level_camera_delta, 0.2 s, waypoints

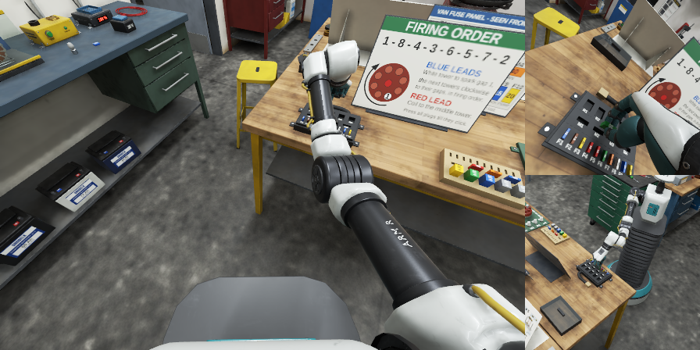R 224 437 623, -1 100 -1, 42 2 91, 4, tips 15 37 124, 23 56 125, 7 56 125, -10 43 56, -22 41 51. Base. Camera 531, 0 81 59, 100 0 0

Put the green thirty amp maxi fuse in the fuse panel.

R502515500498496503496t501511497i500495498m499493497r500500500l500500500 B500500500
